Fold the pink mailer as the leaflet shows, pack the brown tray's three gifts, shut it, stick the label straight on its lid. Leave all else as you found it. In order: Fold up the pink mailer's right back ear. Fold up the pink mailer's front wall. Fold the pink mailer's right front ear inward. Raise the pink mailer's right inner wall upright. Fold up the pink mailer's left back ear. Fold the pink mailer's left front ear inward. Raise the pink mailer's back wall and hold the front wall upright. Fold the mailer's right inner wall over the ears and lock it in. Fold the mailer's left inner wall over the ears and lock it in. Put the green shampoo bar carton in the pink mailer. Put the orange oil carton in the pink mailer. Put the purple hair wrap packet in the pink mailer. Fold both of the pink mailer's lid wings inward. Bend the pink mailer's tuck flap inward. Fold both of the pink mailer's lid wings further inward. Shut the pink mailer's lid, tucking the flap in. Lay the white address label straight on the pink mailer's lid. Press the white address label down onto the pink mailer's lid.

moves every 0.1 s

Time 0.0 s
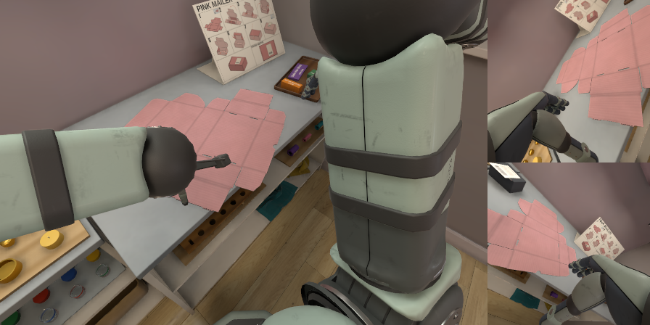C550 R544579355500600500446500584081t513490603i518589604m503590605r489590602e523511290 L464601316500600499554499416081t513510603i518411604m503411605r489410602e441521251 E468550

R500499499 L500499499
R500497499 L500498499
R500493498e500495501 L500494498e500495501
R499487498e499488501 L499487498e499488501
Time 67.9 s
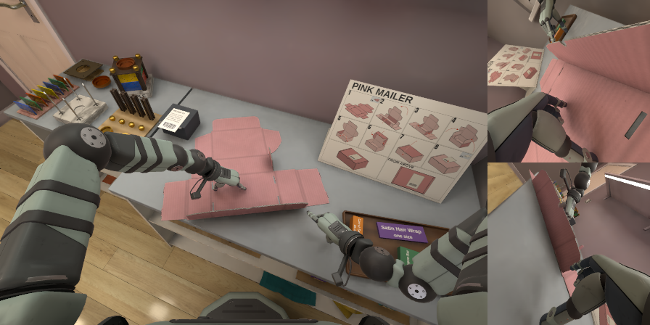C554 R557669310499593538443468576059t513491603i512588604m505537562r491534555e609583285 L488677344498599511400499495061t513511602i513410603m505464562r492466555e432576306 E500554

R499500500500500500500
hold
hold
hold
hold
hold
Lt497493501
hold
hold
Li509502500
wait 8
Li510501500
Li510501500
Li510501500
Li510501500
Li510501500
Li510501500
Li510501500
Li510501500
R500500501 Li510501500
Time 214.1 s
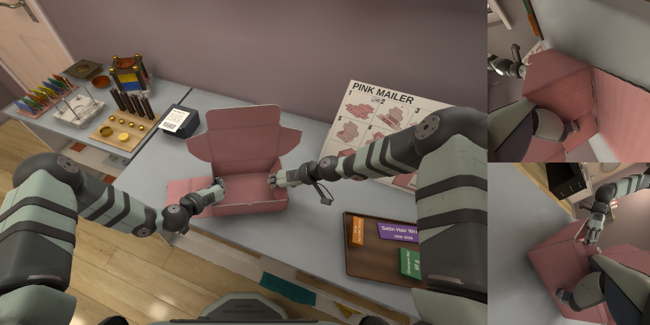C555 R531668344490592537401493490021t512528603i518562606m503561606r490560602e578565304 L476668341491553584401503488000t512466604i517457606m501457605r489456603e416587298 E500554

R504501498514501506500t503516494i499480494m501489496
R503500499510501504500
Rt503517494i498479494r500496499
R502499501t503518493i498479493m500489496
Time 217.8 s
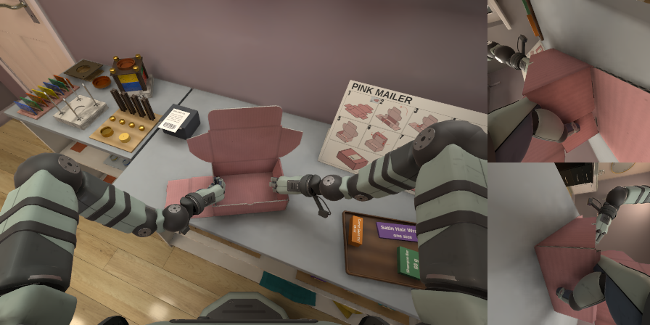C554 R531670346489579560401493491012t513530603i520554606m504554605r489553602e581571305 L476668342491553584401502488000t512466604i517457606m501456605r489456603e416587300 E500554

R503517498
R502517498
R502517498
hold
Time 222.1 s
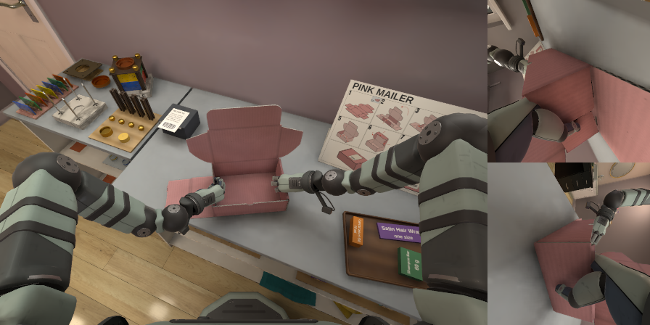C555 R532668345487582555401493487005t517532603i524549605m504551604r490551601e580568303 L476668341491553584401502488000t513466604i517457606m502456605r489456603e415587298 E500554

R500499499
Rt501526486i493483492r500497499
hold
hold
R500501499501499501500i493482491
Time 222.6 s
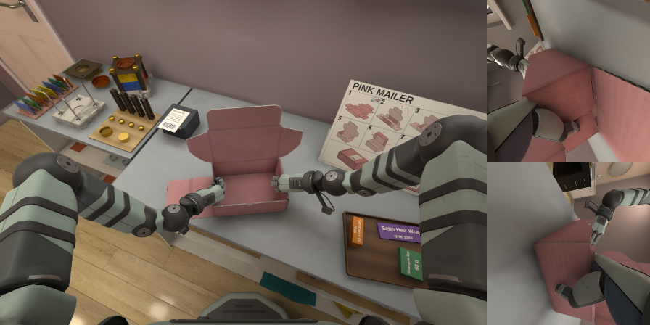C555 R532668345487582556401492488005t517532603i523549605m504551604r490551601e581568303 L476668341491553584401502488000t513466604i517457606m502456605r489456603e415587298 E500554

R500504498503499501500
R500506498505499501500
R500506499506499502500i499483492r500496499
R500509498507500501500
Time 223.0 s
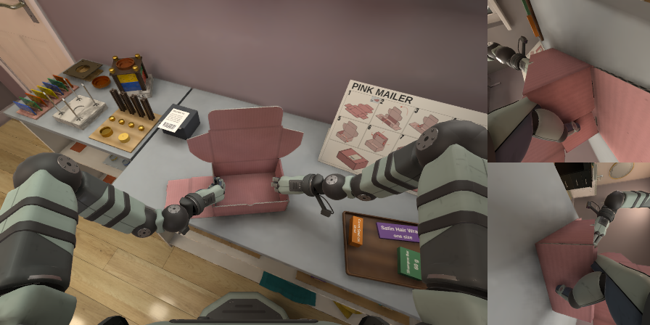C555 R532669345486578560401492487005t516532603i520549605m504550604r490551602e581570304 L476668342491553585401502488000t512466604i517457606m502456605r489456603e415587299 E500554

R500512498507500501500
R501515497508499501500i495485493
R501516497509498500500
R502517496510498500500
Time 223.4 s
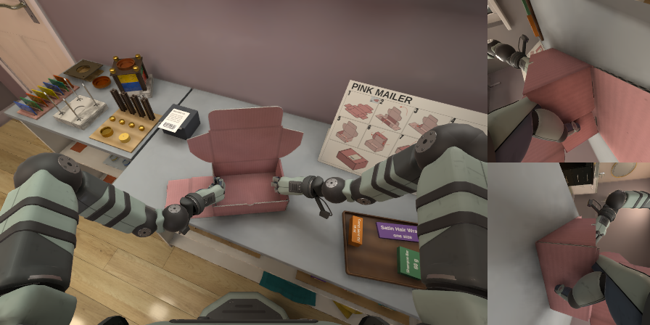C554 R532669346486575564401492488005t517531603i521548604m504549604r490550602e582572304 L476668342491553585401502488000t512466604i517457606m502456605r489456603e416587300 E500554

R502517496512497501500
R502517496512497501500r500497499
R502517497
hold
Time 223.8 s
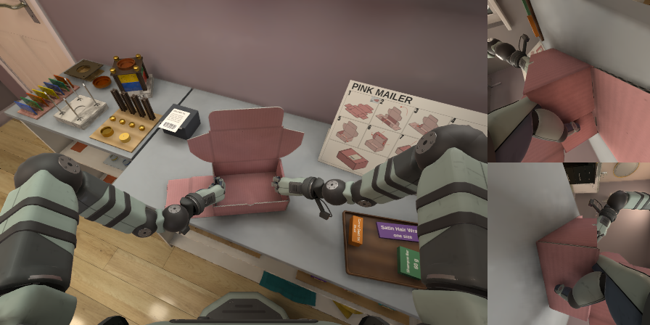C554 R532668346487573567401492489004t518531603i520547604m504548603r489549602e582573304 L476668342491552585401502488000t512466604i517457606m502456605r489456603e416587300 E500554

R501517497509497501500
hold
hold
hold
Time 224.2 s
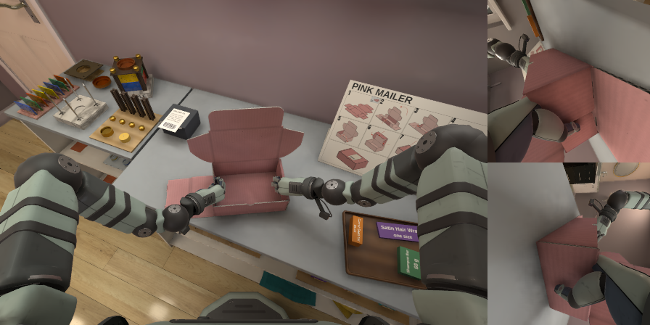C554 R532668346487573567401492489004t517531603i520547604m504548603r489549602e582573304 L476668342491552585401502488000t512466604i517457606m502456605r489456603e416587300 E500554

Lm502508496
hold
hold
R502516496512497501500 Lm501509494
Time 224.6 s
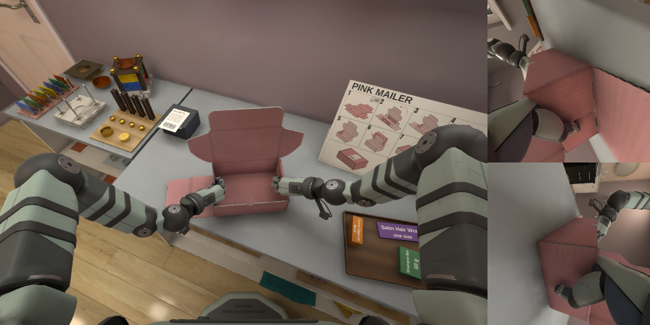C554 R532668346487573567401493489004t517531603i520547604m504548603r489549602e582573304 L476668342491552585401502488000t512466604i517457606m504456605r489456603e416587300 E500554

R502516496514497501500
R502516496514496501500
R502516497513496502500 Lm499511494
hold
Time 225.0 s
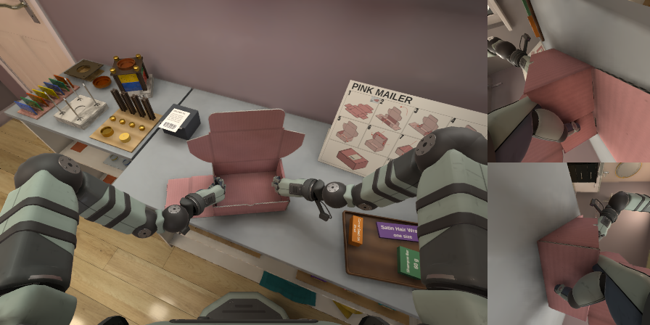C554 R532668346487570570401492489004t518531603i520547604m504549604r489550602e583574304 L476667342491552585401503488000t512466604i517457606m507457604r489457602e416587300 E500554

Li498520490m499512493
R501517497511496501500 Lm497514491
Li498519490m498512492
Lt508468481i497518491m501507496
hold
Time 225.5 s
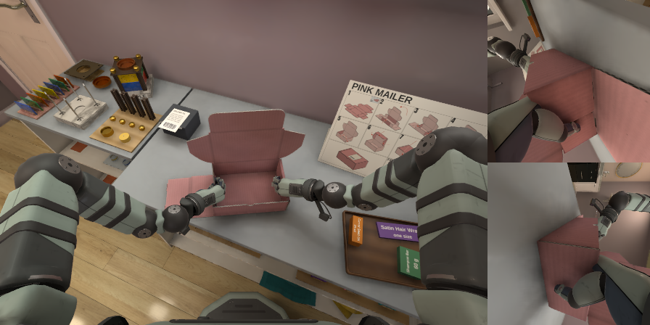C554 R532668346487570570401493489004t518531603i520547604m504549604r489550602e583574304 L476667342491552585401503488000t512466604i518457606m504457604r489457602e416587300 E500554

R501516497509496501500 Li497518491m500508495
R501513498505496501500
R501511499502496501500
R501510499500497501500 Lm501507497
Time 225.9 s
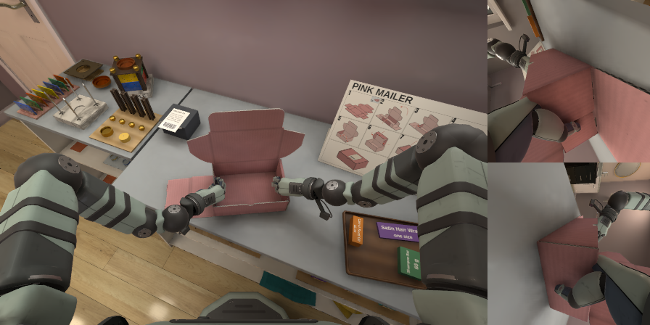C554 R532668346487574566401493489004t517531603i520547604m504549604r489550602e582572304 L476668342491552585401502488000t513466604i519457606m503456604r489457602e416587299 E500554

R501509499498497501500t500527486r501496499
R500509499496497501500
R500509499496498501500
R500510499 Lm501509495r501507497
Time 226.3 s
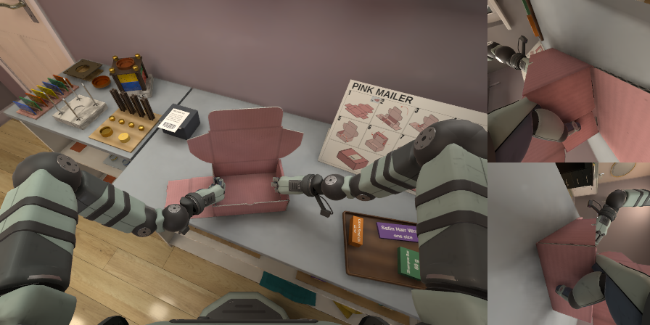C555 R532669345487580559401493488004t515532603i520547604m504549603r490549602e580570304 L476668342491553584401502488000t514466604i519457606m503456605r489456603e415587299 E500554

R501510499500498501500
R501510499
Lt506468482m500510494r502508496
hold
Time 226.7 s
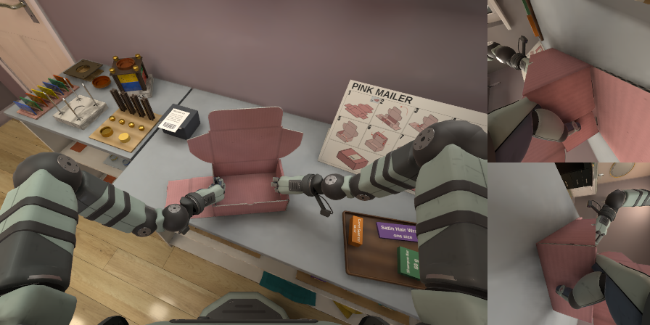C554 R532670346487579559401492488004t515532603i520547604m504549603r490549602e581571304 L476668342491553584401502488000t514466604i519457606m504456605r489456603e416587300 E500554

hold
R501511499 L499501501499501500500t504479491i498512495m501506497r500504498
R501512499 L498499501495501499500t501496499i500502500m501501500r500501500
L498497503490501499500t501500500i500499500m500499500r500499500
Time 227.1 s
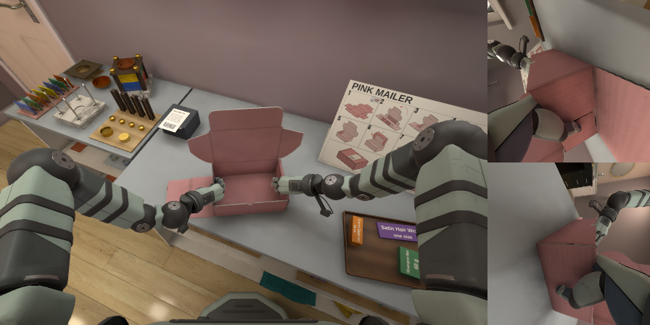C554 R532670346487579559401492488004t515531603i520547604m504549603r490549602e581571305 L475668342492559581401502488000t513468605i520457606m504456605r490456603e415584300 E500554

L499495504486501499500t500500499m500499500r500499500
L500493505484501498500t500500499i499499500m500499500r500498500
R500512499 L500493505483501498500t500500499i500499500m500498500
L499493505482501499500t500503500i500495500m500495500r500495500
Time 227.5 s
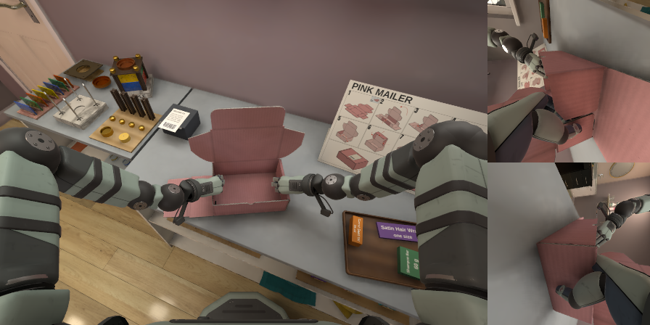C554 R532670346486579559401492488004t515532603i520547604m504548603r490549602e581571305 L475666343494576565401501490002t514469604i519455606m504454605r490454603e415572300 E500554

L499492504483501499500t500507500i500489500m500491500r500491499
L498489503488501499500t499510500i499487500m500490500
L498486502493500500500t499511500i499489499m500489500r500490500
L498482500496500500500i499493499r500491500
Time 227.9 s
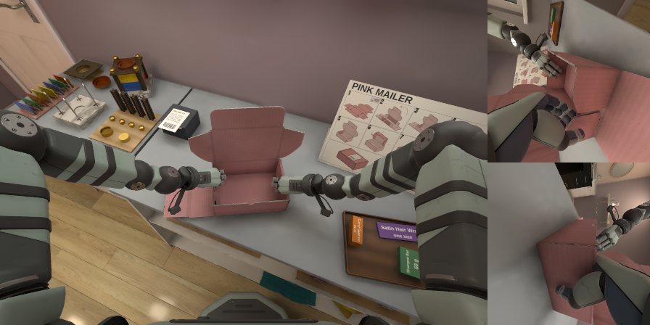C554 R532670346486579559401492488004t515531603i520547604m504548603r490549602e581571305 L475661343495585552400501490025t513479604i518442605m504442605r490444602e416563300 E500554

L498479498t500504500
L495477496499500500500r500497500
L491476494498500499500e486480487
L483481493494500498500e481485484
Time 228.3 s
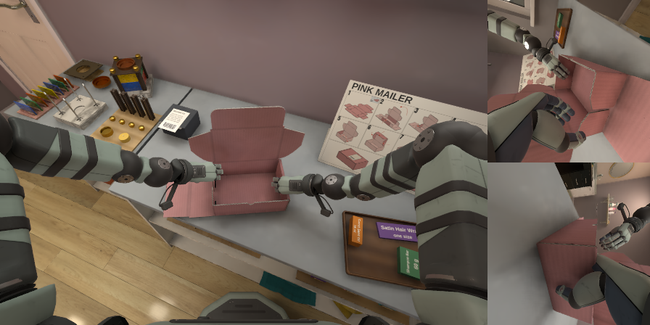C554 R532670346486579559401492488004t515532603i520547604m504548603r490549602e581571305 L472651341497587550400502491030t513482604i518439605m504440605r490439602e412555296 E500554

L475489494489501496500
L470496496485501494500
L467500497484501494500
L467505497484501494500
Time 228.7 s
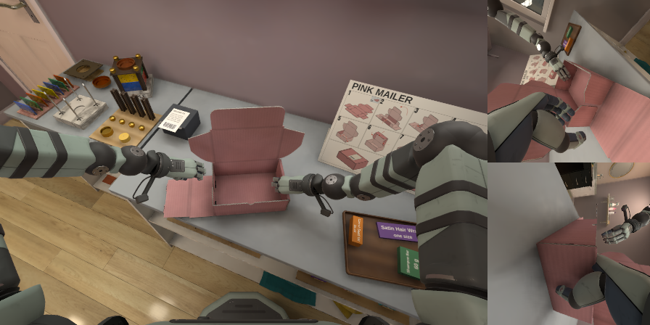C554 R532670346486579559401492488004t515531603i520547604m504548603r490549602e581571305 L459650338505595531401508491030t513482604i518439605m504440605r490439602e404552289 E500554

L467510497484501493500
L466522498484502493500
L467531500486502494500
L474530501489502495500
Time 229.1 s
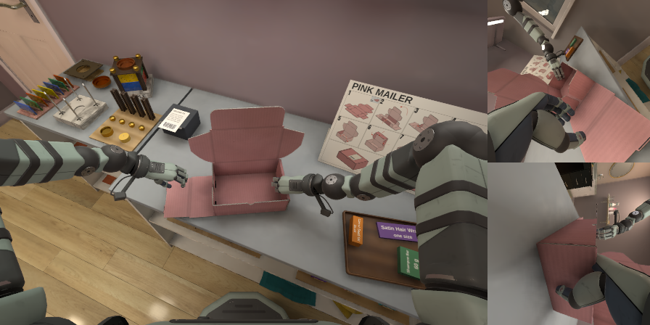C554 R532670346486579559401492488004t515531603i520547604m504548603r490549602e581571305 L445659336515598509402516491030t513482604i518439605m504440605r490439602e400561289 E500554

L482522500492501496500
L490512499
hold
L501501501500500500500
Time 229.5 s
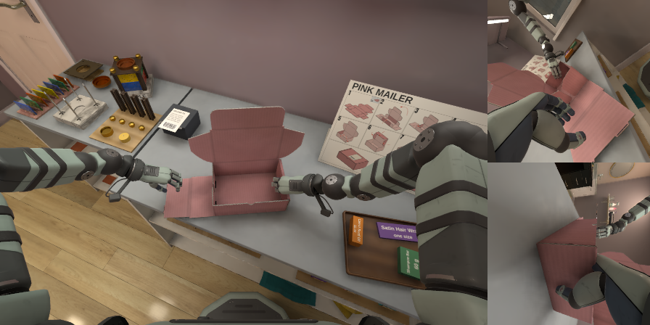C554 R532670346486579559401492488004t515531603i520547604m504548603r490549602e581571305 L442664336518598504402518491030t513482604i518439605m504440605r490439602e399568289 E500554

hold
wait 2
Lt500503501i500496501m500503498r500501500
Lt500512502i498487502m500514489r500511494
Lt500521501i496479501m501522474r501525479
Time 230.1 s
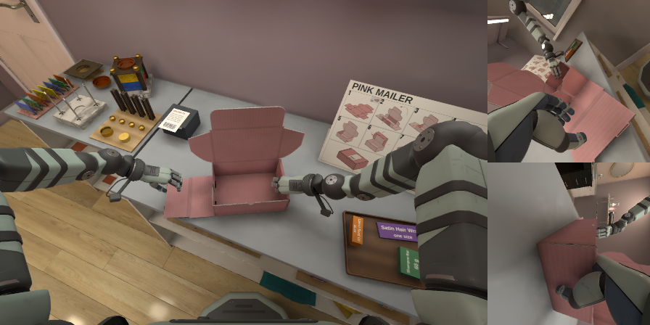C554 R532670346486579559401492488004t515531603i520547604m504548603r490549602e581571305 L442664336518598504402518491034t512486605i518435606m503444602r490442601e399569290 E500554

Lt500524498i495479498m502520467r502526462
Lt500518497i496484497m501511472r501515464
Lr501503475
Li500495498m500501493r501500491
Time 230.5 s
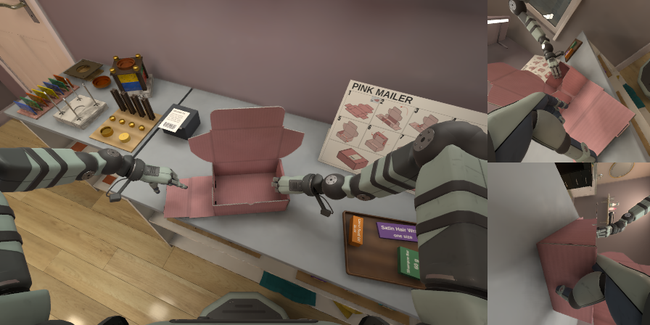C554 R532670346486579559401492488004t515531603i520547604m504548603r490549602e581571305 L442664336518598504402518491058t512509604i513413604m505464567r491466561e399569290 E500554

Lm500500496r500500495
Lm500499497r500500497
hold
hold
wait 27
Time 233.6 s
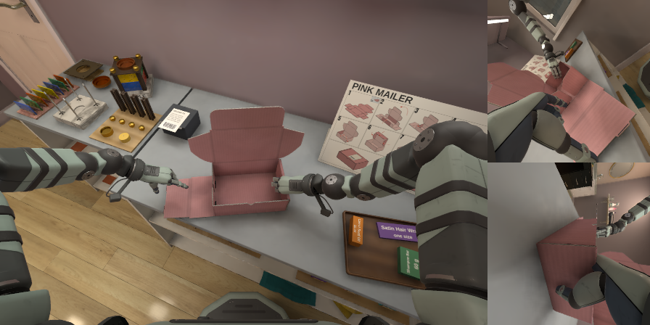C554 R532670346486579559401492488004t515531603i520547604m504548603r490549602e581571305 L442664336518598504402518491061t512511603i513411603m505463563r492466555e399569290 E500554

hold
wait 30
R500512499500499499500
R500512499500499498500
R500512498500499498500
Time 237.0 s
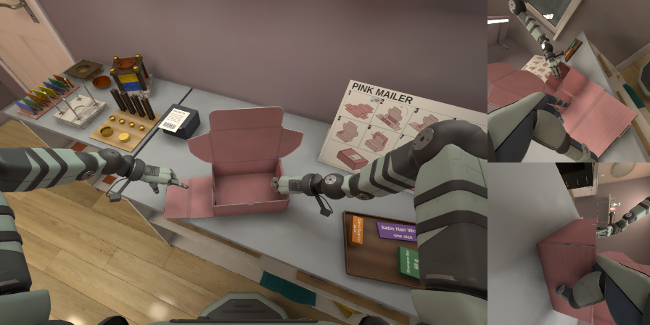C554 R532670346487580559401493488004t515532603i520547604m504548603r490549602e580571305 L442664336518598504402518491061t512511603i513411603m505463563r492466555e399569290 E500554

hold
R501512499500499499500
hold
hold
hold
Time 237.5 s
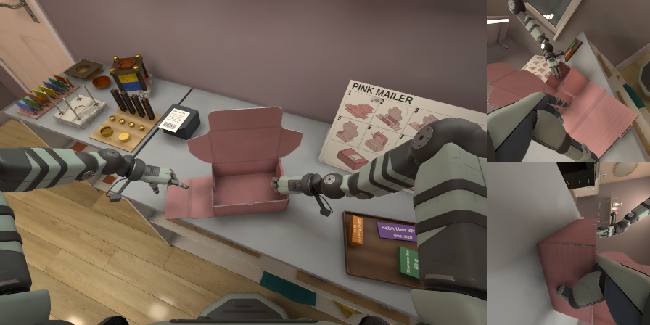C554 R532670346488580559401494488004t515532603i520547604m504549603r490549602e580570305 L442664336518598504402518491061t512511603i513411603m505463563r492466555e399569290 E500554

hold
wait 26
L498508499499500500500t500499500i499504501
L495517498498500501500t500496501i499510499
L493526498t500493501i500513494
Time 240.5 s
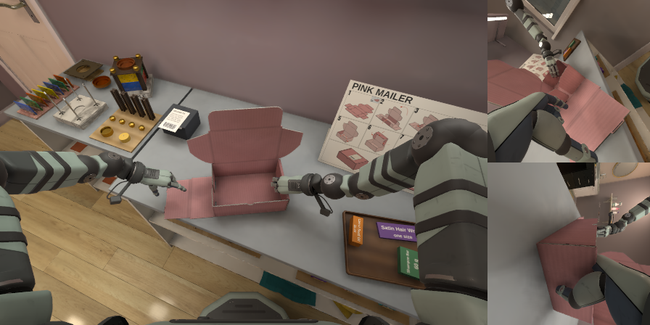C554 R532670346488580559401495488004t515532603i520547604m504549603r490549602e580570305 L440669335517599503402517490055t513508604i512418604m505463563r492466555e400571290 E500554

L494530498498500500500t500491499i500513490
L497524499t500490493i500508490
L501515500t500489488
L502510499t499488490i500501499
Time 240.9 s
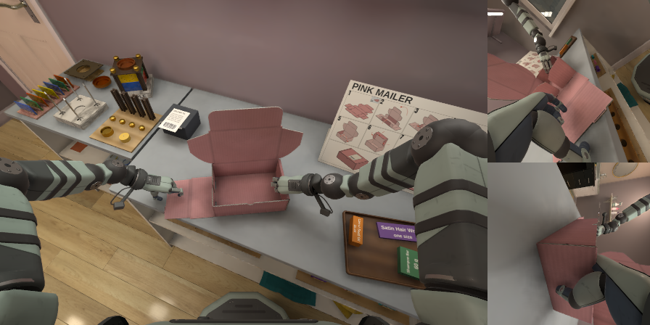C554 R532670346488580559401495488004t515532603i520547604m504549603r490549602e580570305 L439677335517599501402517490037t513496596i512429593m505463563r492466555e402579292 E500554

R501513499 Lt500496501i501505498m500500499r500500499
Lt500495503i501508497m500500497r500500497
Lt500493503i501510496
Lt500501498i500497500m500500501r500500501
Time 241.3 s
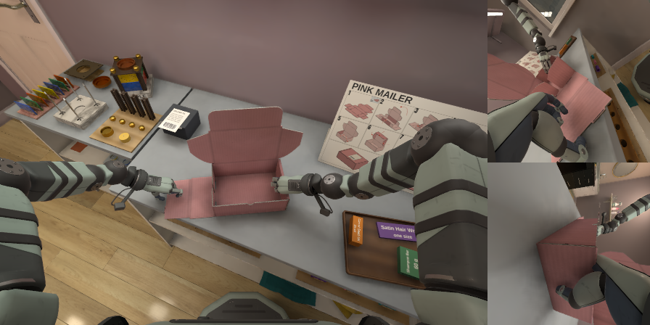C554 R532670346488580559401494488004t515532603i520547604m504549603r490549602e580570305 L439677335517599501402517490027t513490597i514438590m505463560r492466553e402580292 E500554

L501501501t499501494i499494501
L501500501500500500500t499503493
Lt500501495
L500501500t500500499
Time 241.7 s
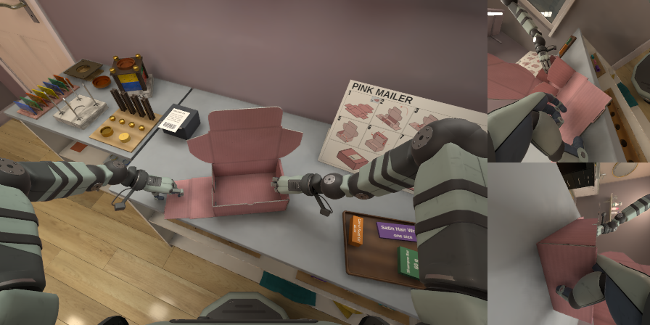C554 R532670346488580559401494488004t515532603i520547604m504549603r490549602e580570305 L439677335517599501402517490032t512491591i513431591m505463563r492466555e402580292 E500554

L502501501
L504501501
L505501501
L506502501
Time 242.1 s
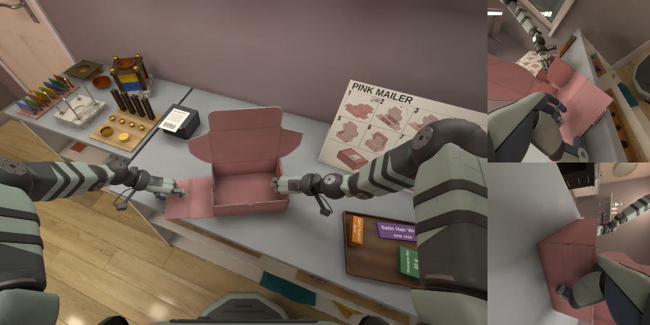C554 R532670346488580559401494488004t515532603i520547604m504549603r490549602e580570305 L441678335517599501402517490032t512491591i513431591m505463563r492466555e402580292 E500554

L505502501
L504502500
hold
Lt501499500
hold
Lt501498500
Lt501498499
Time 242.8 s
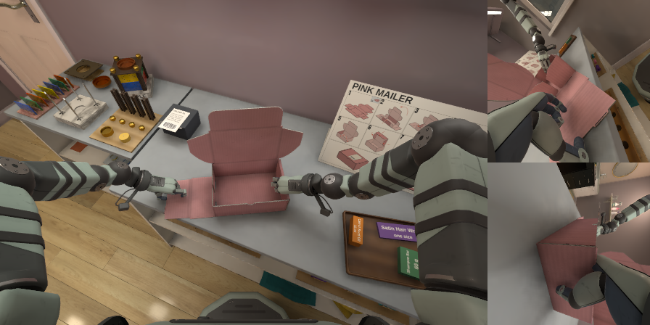C554 R532670346488580559401495488004t515532603i520547604m504548603r490549602e580570305 L442678335517599502402517490032t512492591i513431591m505463563r492466555e403580292 E500554

L504501501t500498499
L506501501t500498499
Lt500498499
L507501500t500497499
hold
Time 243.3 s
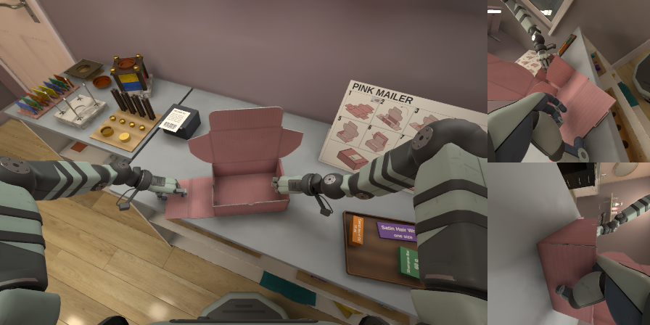C554 R533670346488580559401495488004t515531603i520547604m504548603r490549602e581570305 L442678336516599502402516489033t513492591i513431591m505463563r492466555e404580293 E500554

hold
L505499500t500496499
L509496500500501498500
L511491500
L513485501t500495498
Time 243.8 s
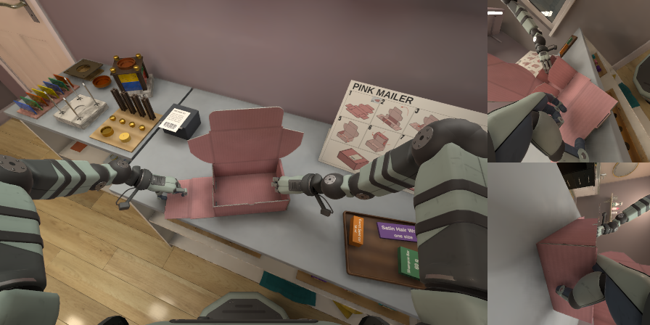C554 R533670346489580559401495488004t515531603i520547604m504548603r490549602e581570305 L443676335517599501402517490034t513494592i513431591m505463563r492466555e404579293 E500554

L517478501
L523473502t500493497
L532472502t500491496
L539476503t499490496
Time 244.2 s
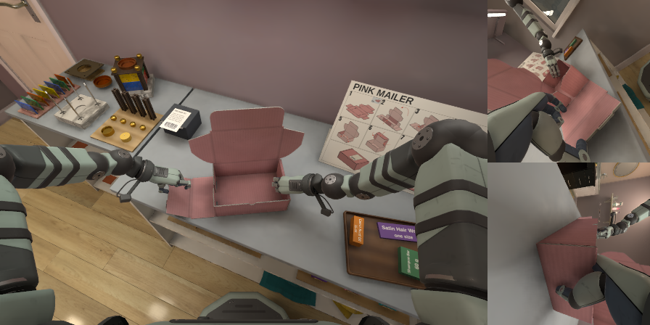C554 R534670347489580560401495488004t515531603i520547604m504548603r490549602e582571306 L449665337516599502402516489036t514495592i513431591m505463563r492466555e404570293 E500554

L546484502t499488496
L547495502t498490496
L539506503
L529507503
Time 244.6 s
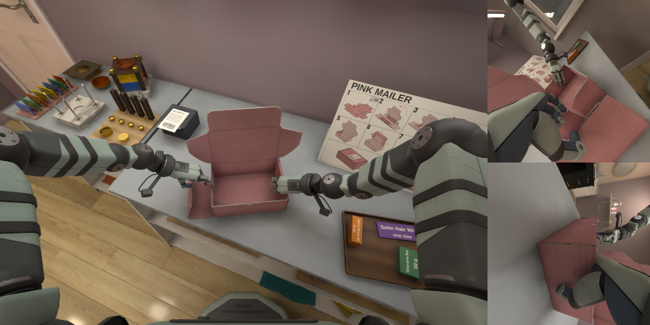C554 R532670346488580559401494488004t515532603i520547604m504549603r490549602e579570305 L465662337517599501402517490023t512482588i513431591m505463563r492466555e409566296 E500554

R502513498 L517504501t500502500
Lt500503500
L502500500t500505501
Lt501505501
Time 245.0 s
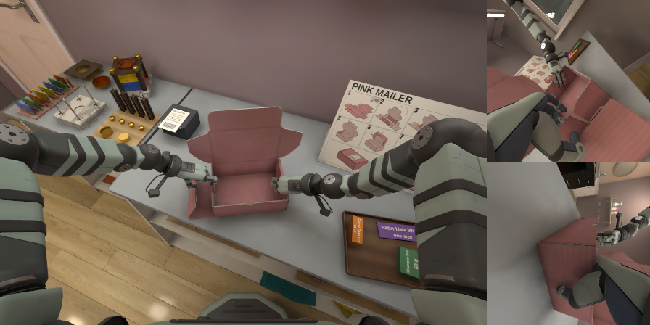C554 R532670346488580559401494488004t515532603i520547604m504549603r490549602e580570305 L468662338518598502402518490025t512484589i513431591m505463563r492466555e411567298 E500554

Lt501505501
Lt501505500
Lt501506500
Lt501507500
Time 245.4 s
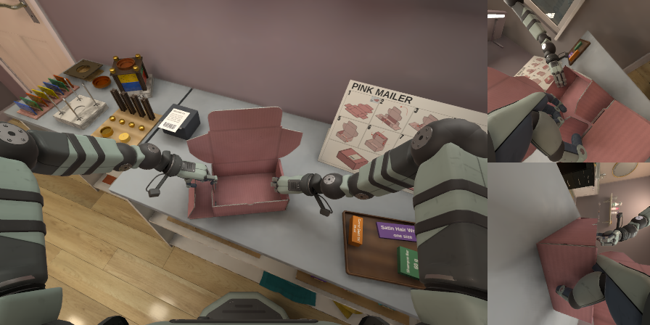C554 R532670346488580559401494488004t515532603i520547604m504549603r490549602e580570305 L468661338518598502402518491028t512488590i513431591m505463563r492466555e411566298 E500554

Lt501507500
hold
Lt502505500
hold
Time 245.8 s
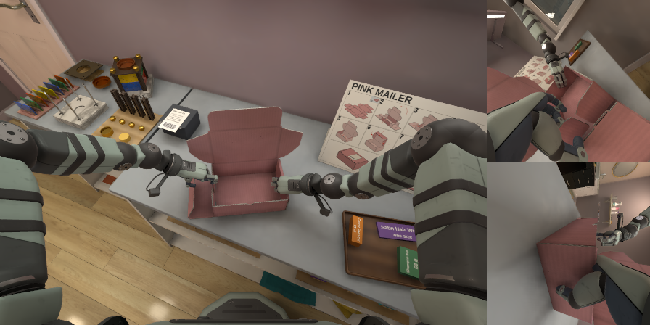C554 R532670346488580559401494488004t515532603i520547604m504549603r490549602e579570305 L468661338518598502402518491031t512491591i513431591m505463563r492466555e411566298 E500554

Lt501503500i500501500
L495506499t501497500i501504500
L492507499t501496500i501505500
L490507499499500501500i501505500
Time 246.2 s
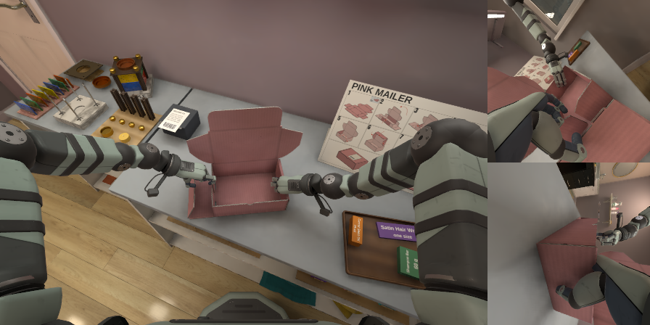C554 R532670346488580559401494488004t515532603i520547604m504549603r490549602e579570305 L467661338517598502402517491023t513485591i514435592m505463563r492466555e411566298 E500554

L489507499499500502500t501497500i500505500
L489507499i500505500
L488507499499499502500i501505500
L488507499t501502501i501505500
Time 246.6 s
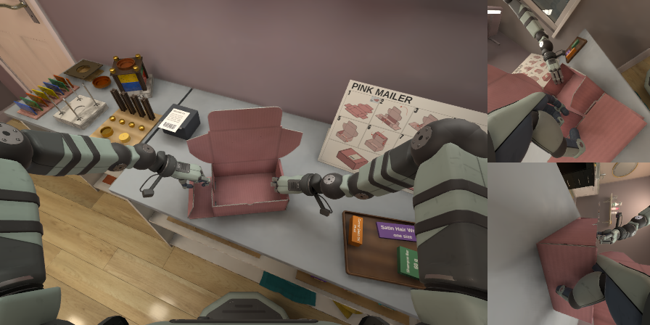C554 R532670346488580559401494488004t515532603i520547604m504549603r490549602e580570305 L463663337514599501401514490017t513481590i514440592m505463563r492466555e410565297 E500554

L490506499500500501500t501501501i501505500
L491503500500501501500t500502500i500505500
L492502500500500502500i500505500
L492502500500500502500i500505500
